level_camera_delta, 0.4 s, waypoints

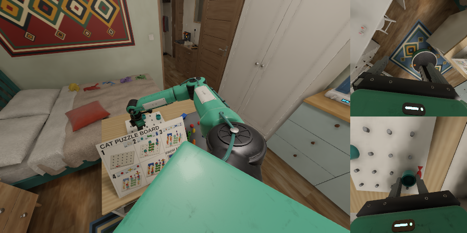R -240 630 529, -1 100 0, 64 0 -77, 39. L -644 249 -195, 0 100 0, 57 0 82, 110. Base. Head -55 43. Camera 696, 0 68 73, 100 0 0

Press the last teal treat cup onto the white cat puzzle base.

R500503500500500500490 L500500500 B500500500
